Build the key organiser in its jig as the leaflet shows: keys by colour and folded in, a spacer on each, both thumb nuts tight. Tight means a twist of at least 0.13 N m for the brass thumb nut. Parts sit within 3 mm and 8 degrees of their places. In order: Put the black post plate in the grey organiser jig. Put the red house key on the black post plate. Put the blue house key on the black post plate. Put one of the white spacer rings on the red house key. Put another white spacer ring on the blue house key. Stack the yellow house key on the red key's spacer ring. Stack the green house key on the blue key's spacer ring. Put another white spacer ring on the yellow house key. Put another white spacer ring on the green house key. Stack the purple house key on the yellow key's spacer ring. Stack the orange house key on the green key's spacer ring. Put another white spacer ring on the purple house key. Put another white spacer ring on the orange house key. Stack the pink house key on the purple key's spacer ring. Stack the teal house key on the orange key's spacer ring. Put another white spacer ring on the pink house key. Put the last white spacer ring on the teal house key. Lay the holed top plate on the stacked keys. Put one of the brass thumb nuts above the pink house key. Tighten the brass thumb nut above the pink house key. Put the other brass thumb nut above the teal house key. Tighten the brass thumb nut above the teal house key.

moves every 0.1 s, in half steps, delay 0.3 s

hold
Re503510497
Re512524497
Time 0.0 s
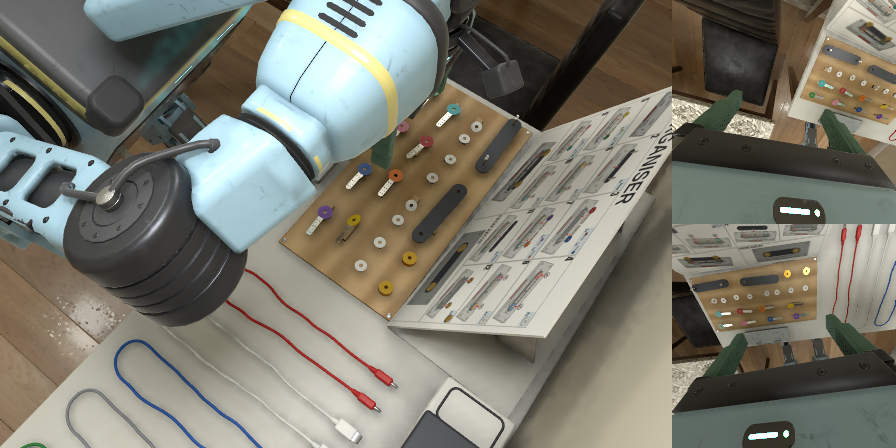C562 R527637354500600499446500416110e475598298 L578643434501600500447501415110e534595497

Re516532498
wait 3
B498500500
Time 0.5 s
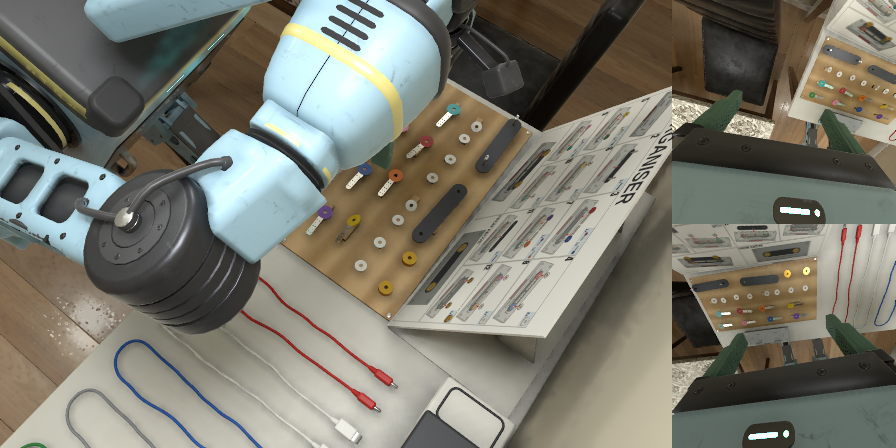C562 R527637354500600499446500416110e478603298 L578643434501600500447501415110e534595497

B488500500
B472500500
B459500500
B455500500
B460500500
B475500500
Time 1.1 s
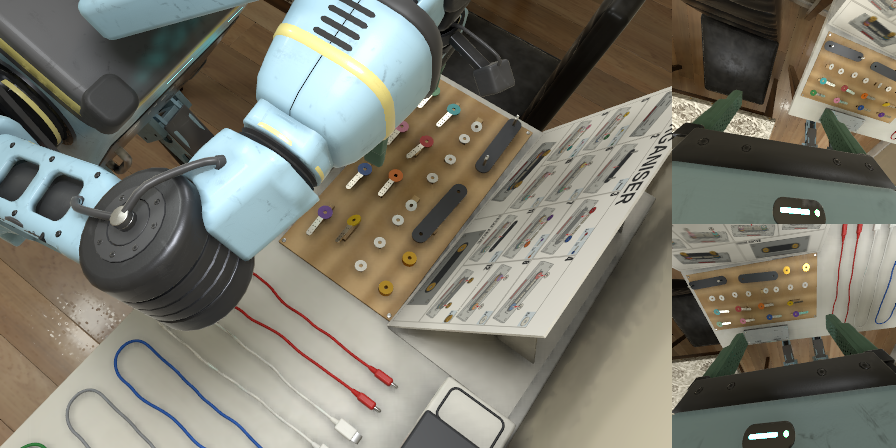C562 R521637357500600500446500416110e469603303 L572643438500600501447501415110e525595502

hold
hold
hold
hold
R495498503
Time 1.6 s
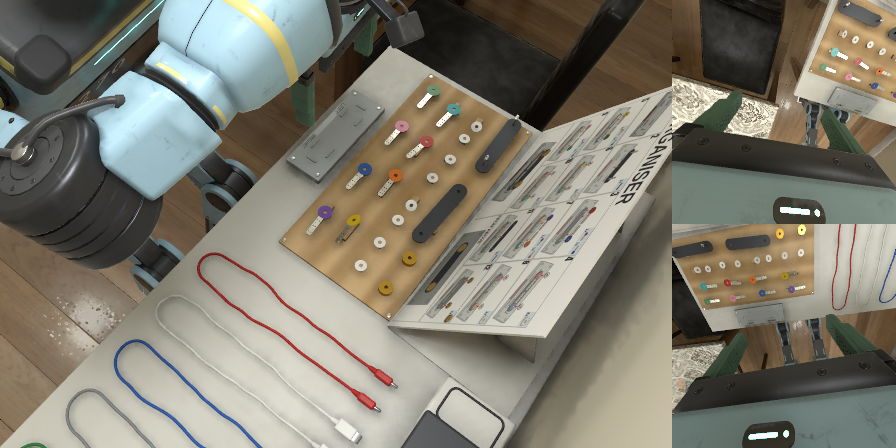C562 R508637366501600499446500416110e459603309 L558642446501600500447501415110e515595509

hold
hold
hold
hold
L499500504
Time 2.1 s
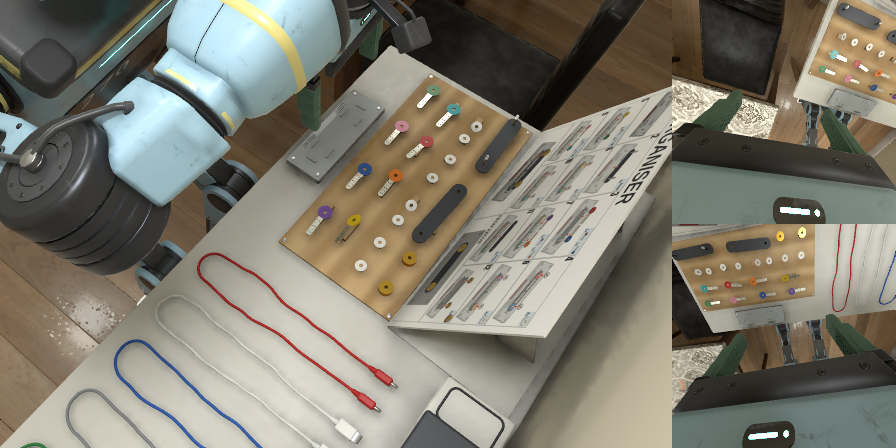C562 R509637366500600499446500416110e459603309 L559643446501600500447501415110e516595509

L502502510498500500500
L504506517497502503500e493510514
L505508521495502503500e492514518
L504508526493502504500e491518523
L503512530491504504500e490524525
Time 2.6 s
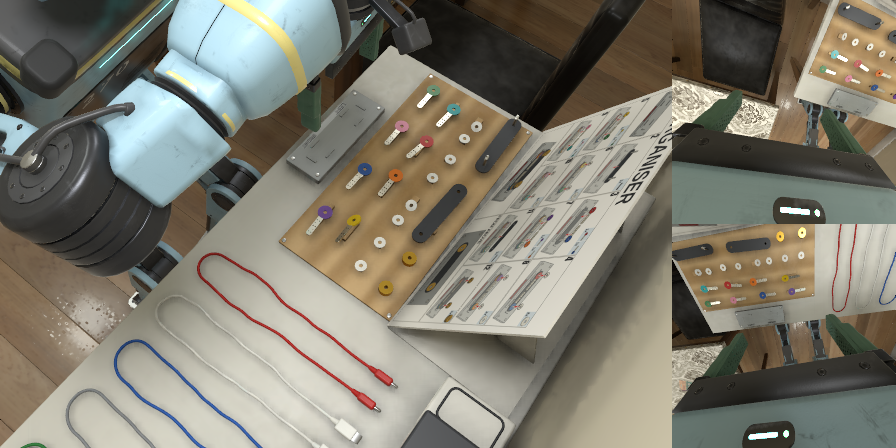C562 R509637366500600499446500416110e459603309 L559643447500600499446500416110e515596510

L504516532491506504500e488530528
L504520532489506505500e491536529
L504524532487508507500e491540529
L502532531485510508500e492542527
L500538525483514506500e491552529
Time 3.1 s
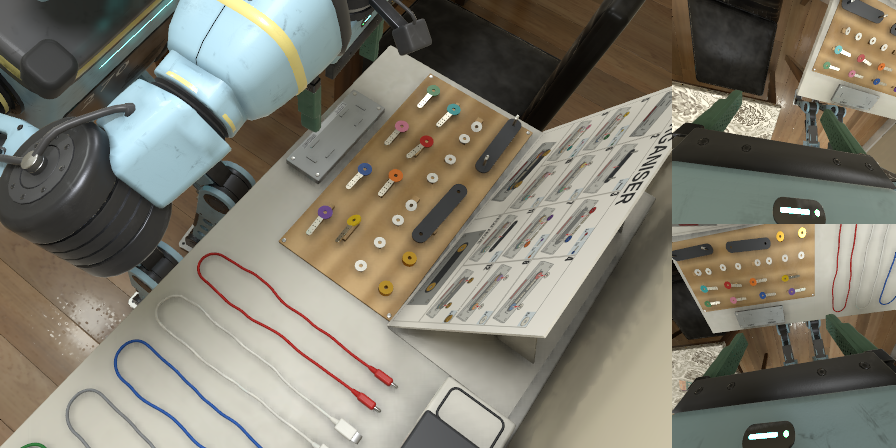C562 R509637366500600499446500416110e459603309 L561647455496600491443491418110e512604518

L499540519481516507500e498558523
L497546511482520509500e502562518
L496550501479522507500e503562514
L495552489477526506500e506568509
L495552479477530506500e518574498
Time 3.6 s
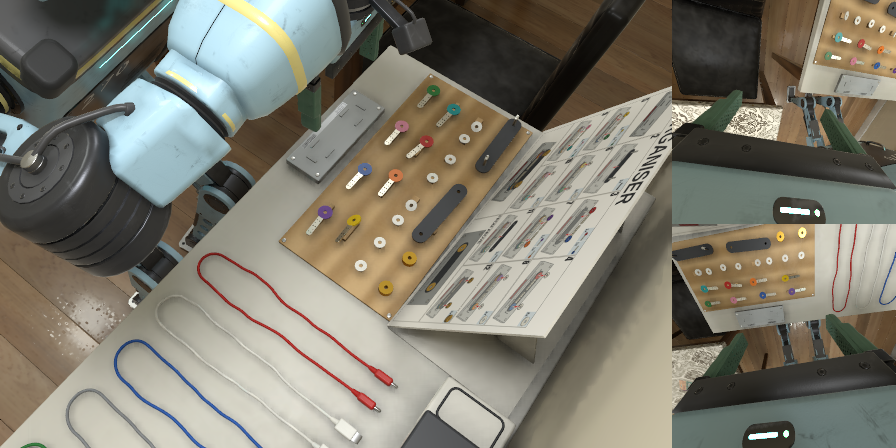C562 R509637366501600499446500416110e459603309 L561656461487596477435474429110e511619525

L494554467477532506500e523574492
L493554456476532504500e527568483
L495550446478534502500e530562474
L496544437479536499500e536556464
L497542431483534496500e539550457
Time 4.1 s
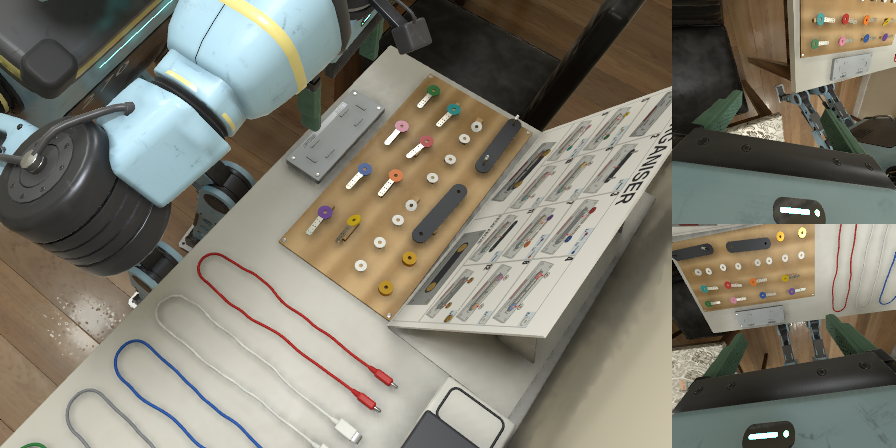C562 R509637366501600499446500416110e459603309 L559671455472588462421456457110e516638523

L500538426486532495500e540542453
L503534421488532493500e544532446
L507530422491532490500e543522442
L507524422495530487500e543510440
L508520424498528484500e542502438
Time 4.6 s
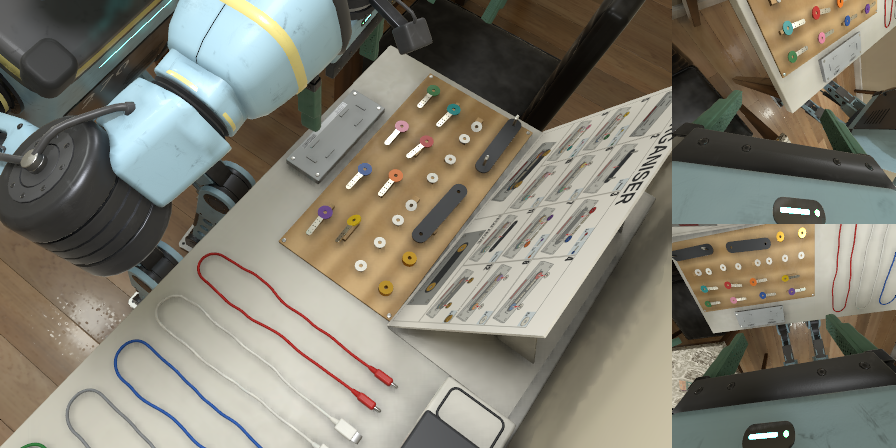C562 R509637366500600499446500416110e459603309 L558683437460582459412454493110e527651511

L508516426502526483500e540496436
L511510429503526481500e537486435
L510506434503528481500e534476438
L511502437505528480500e530474439
L512498443507526478500e526472440
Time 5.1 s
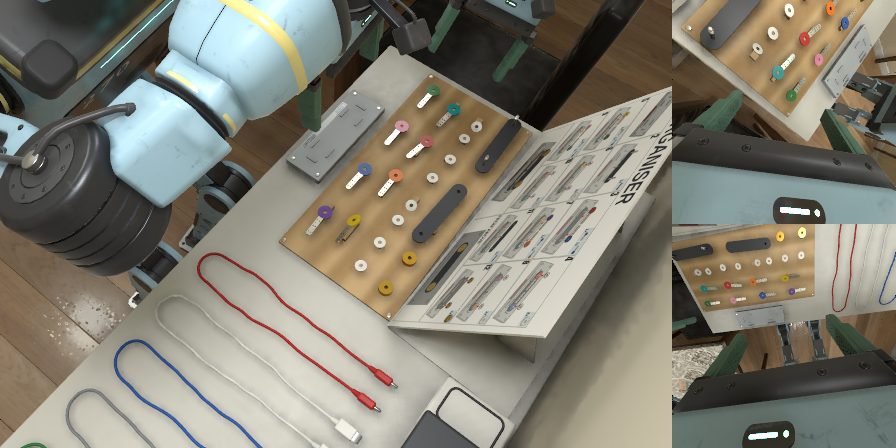C562 R509637366500600499446500416110e459603309 L560688418460586467408464517110e536652497

L514494451509524477500e521466445
L514492457509522477500e518464448
L515490463509520477500e513460455
L516486467509518479500e510460458
L518486473509516479500e508464459
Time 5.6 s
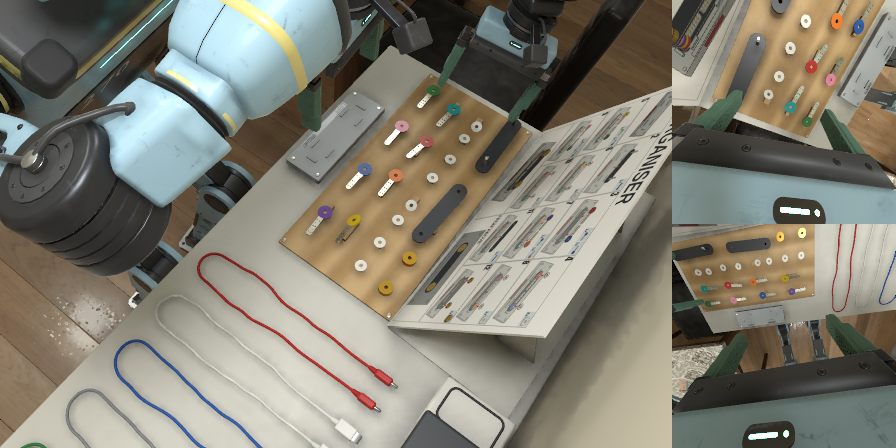C562 R509637366500600499446500416110e459603309 L564688401472594482410481539110e544645480

L517486477510514481500e505466464
L516486482508512483500e503466470
L515488486507510486500e502472475
L514486488505508486500e500476484
L510490491504508491500e500484485
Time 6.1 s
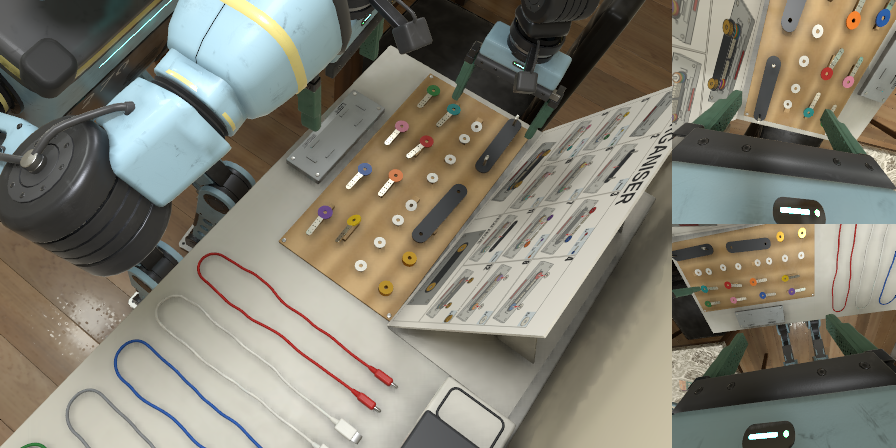C562 R509637366500600499446500416110e459603309 L568685393489599494415494553110e546634468

L507492494502506493500e501488487
L503496497503502495500e500492492
hold
hold
hold
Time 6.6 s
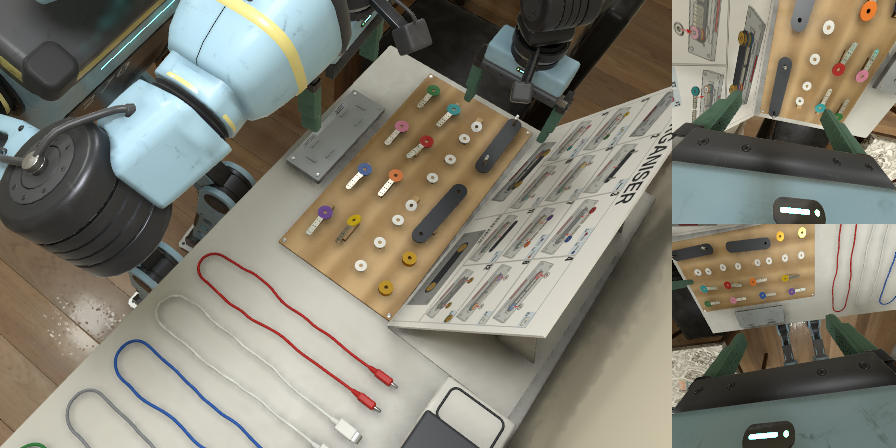C562 R509637366500600499446500416110e459603309 L572682390500600500420500559110e547628463

hold
R490498486e484490485 L500524500500500500460
R478498469e472488470 L500548500500500500460
R464500449e461496452 L500558500500500500460
R457500435e448498441 L502552500500500500460
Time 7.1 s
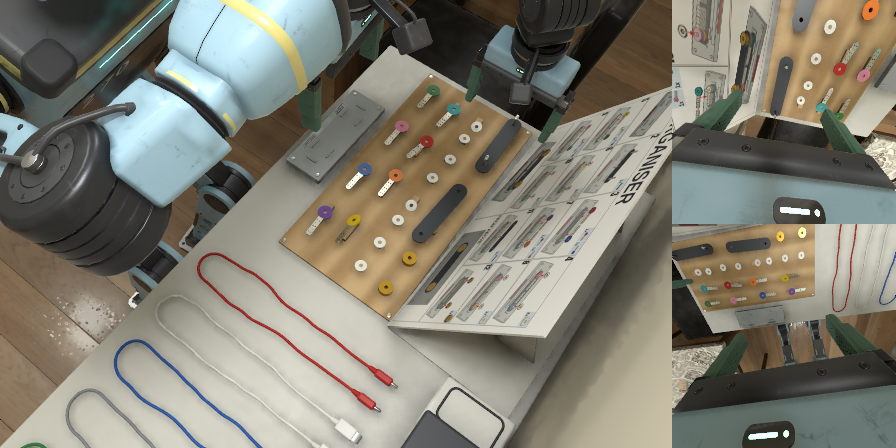C562 R508637365500600499446500416110e458602308 L572682390500600500420500559110e547629463

R453500427e444502440 L500532500500500500460
R453500427e442508442 L500510500500500500469
R453500427e441512445 L500500500
R453500427
R453500429
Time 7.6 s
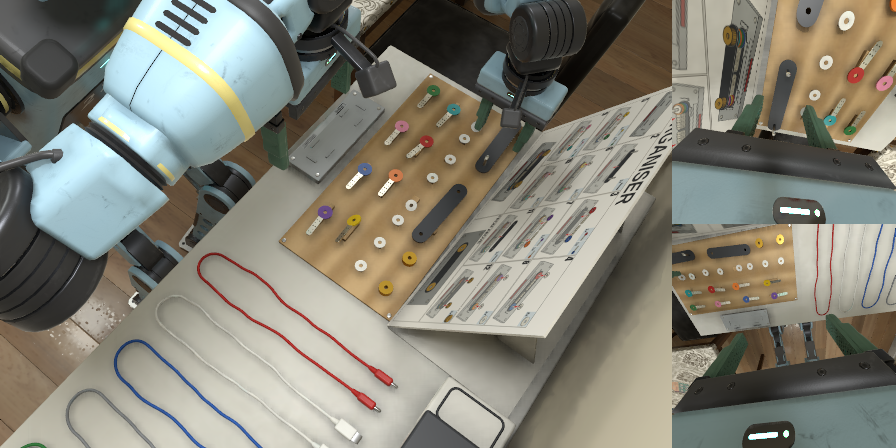C562 R498637349501600499446500416110e444602293 L572694390500600500420500559041e547634463

R453500429
R453500427e427502463
R453500427e420494469
R453498429e427506471
R453500429e433518474
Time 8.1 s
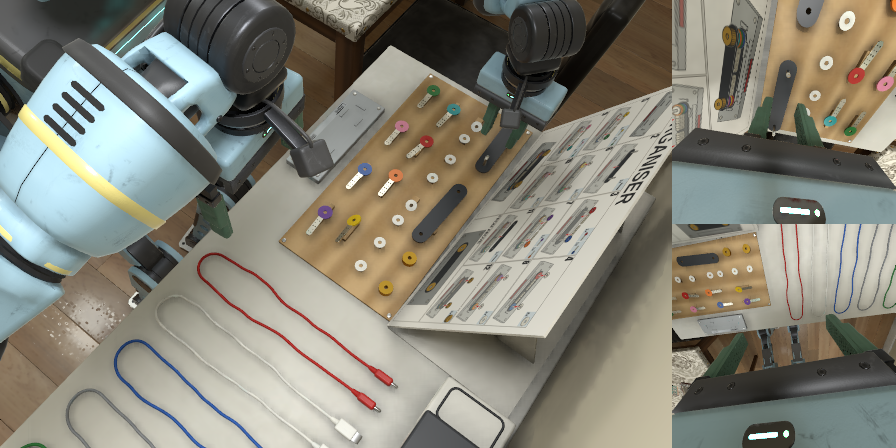C562 R485637329501600499446500416110e426606280 L572694390500600500420500559032e547634463

R455502427e430522474
R455500427500500500500e433522480
R453500429e436524483
R453500429e439526487
R453500427e440524490
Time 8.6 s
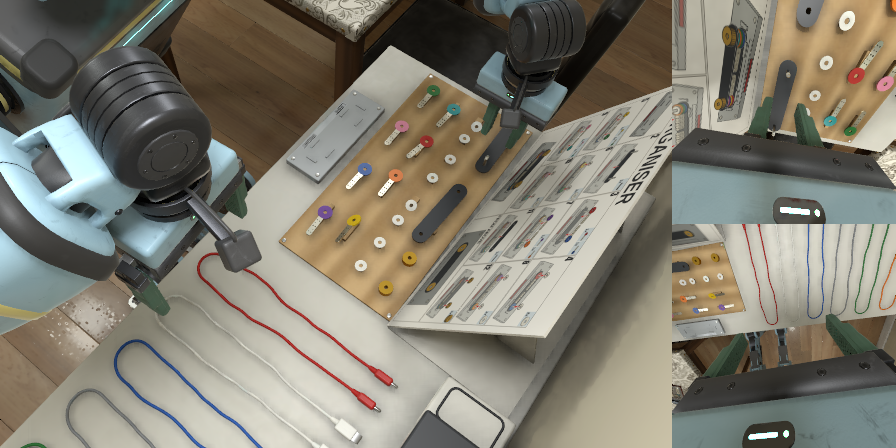C562 R472637309501600499446500416110e406610273 L572694390500600500420500559032e547634463

R456500431e443520494
R465500443500500500500
R475500459
R486500479
hold
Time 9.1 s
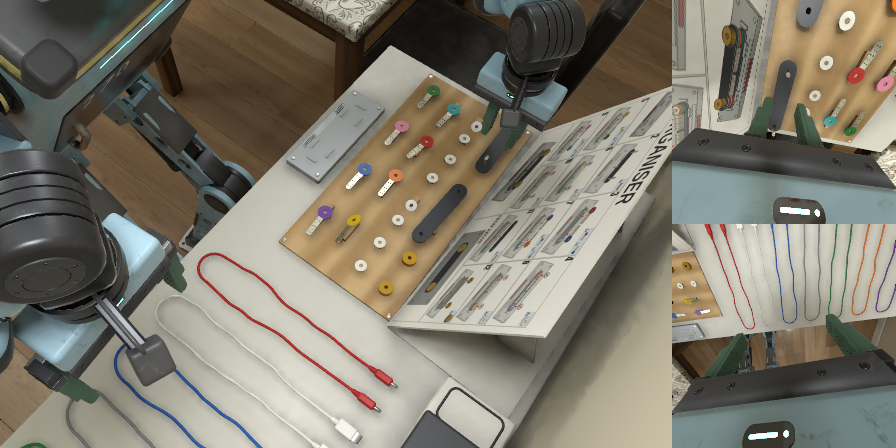C562 R460637290501600499445500416110e391616271 L572694390500600500420500559032e547633463

hold
hold
hold
L504500501
L507502502500502498500
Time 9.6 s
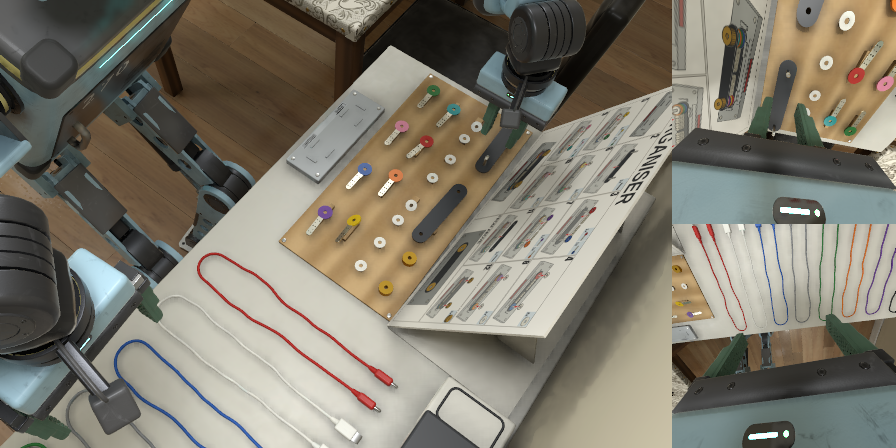C562 R457637286501600499446500416110e389617271 L572694390500600500420500559032e547634463

L507508502
L507514502
L506518500
L502518500
L500518500
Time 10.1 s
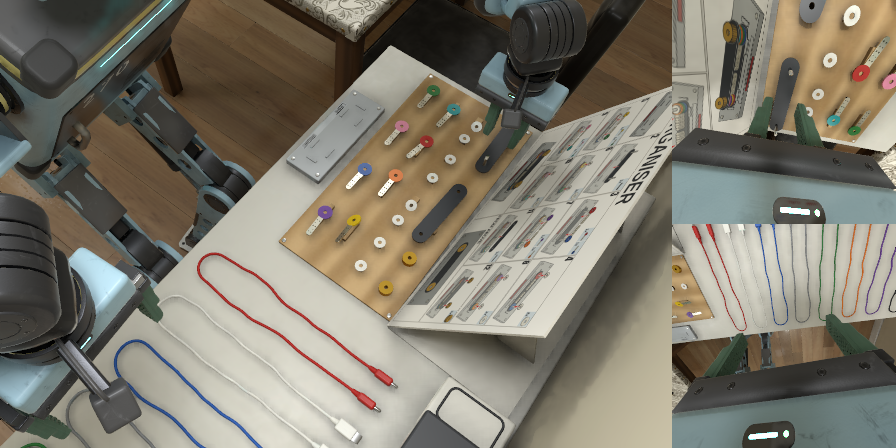C562 R457637286501600499446500416110e389617271 L573695390501600500420501560032e547634463

L500516500
L500512500
L500508500
hold
hold
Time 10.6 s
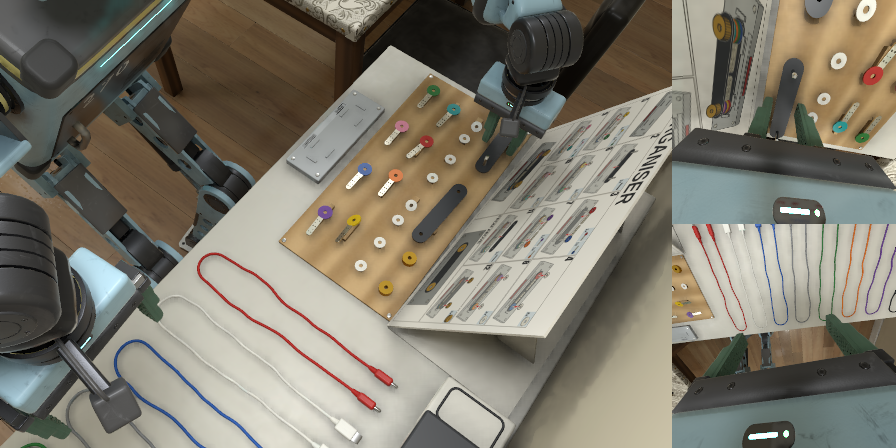C562 R457637286501600499446500416110e389617271 L574700390501600500420501560032e547637462

L500500500500500500486
hold
hold
hold
hold
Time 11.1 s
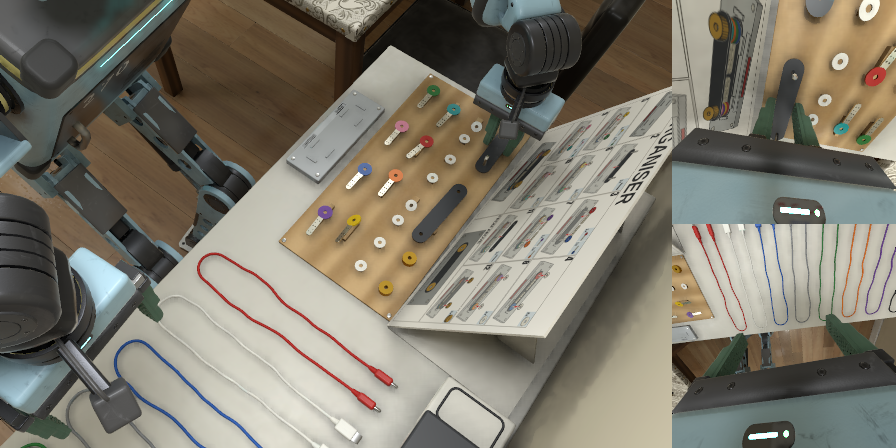C562 R457637286501600499446500416110e389617271 L574700390501600500420501560023e547637462

L500500500500500500492
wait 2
L500488500
L498474500
L480462501
L458458504
L432470507e498480523
L413488508502502500500e497482521
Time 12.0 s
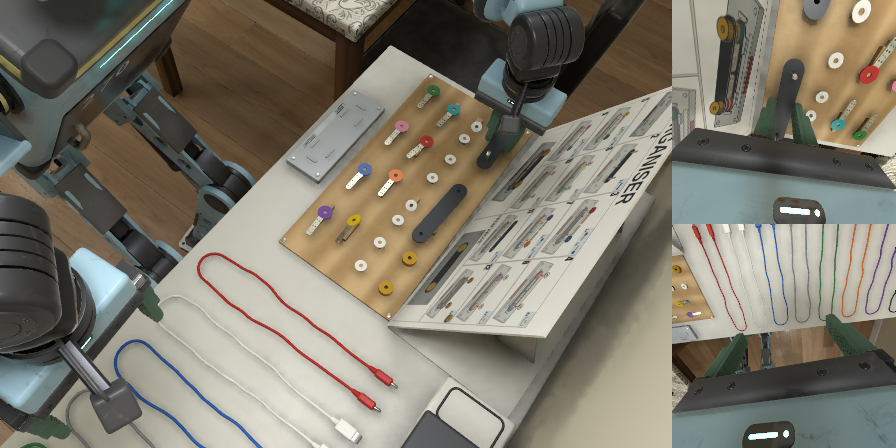C562 R457637286501600499446500416110e389617271 L572696391501600500420501560023e547635464

L405500508
L403500508
L402500510
L403500510
L403500508e500498494
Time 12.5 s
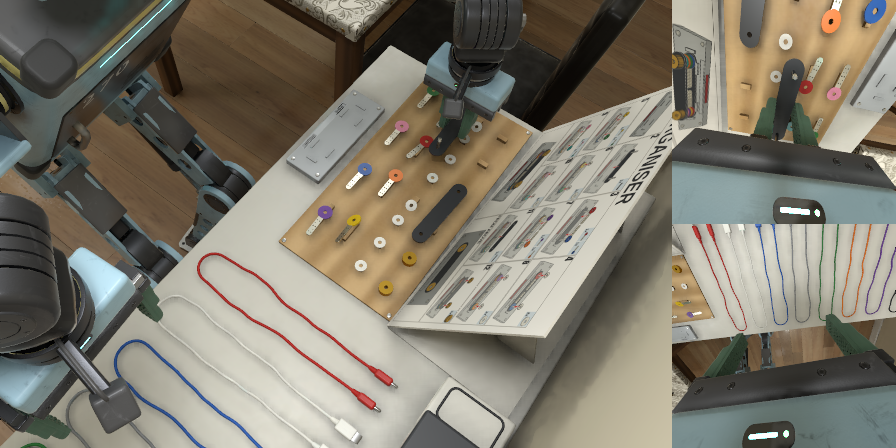C562 R457637286501600499446500416110e389617271 L549692392502600500421502561023e546632469

L403502508e501494487
L403508508e501498481
L407514507500502502500e504506476
L425522507e504510474
L446524505
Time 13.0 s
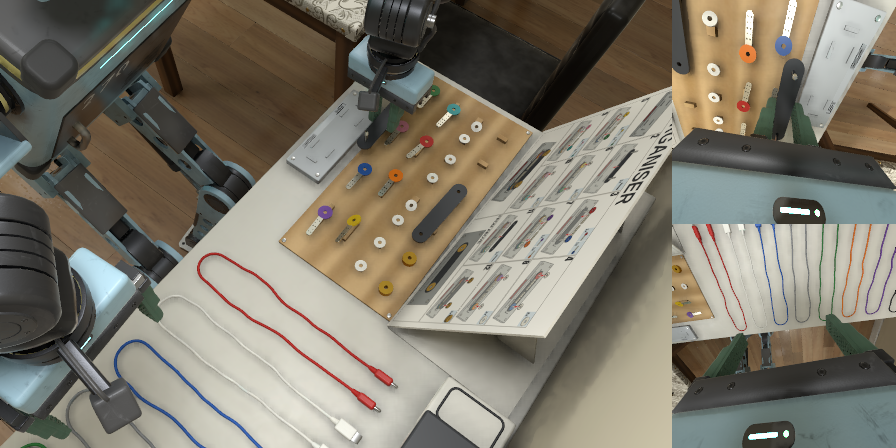C562 R457637286501600499445500416110e389617271 L523692395502600500421502561023e546631468

L471514501
hold
hold
hold
hold
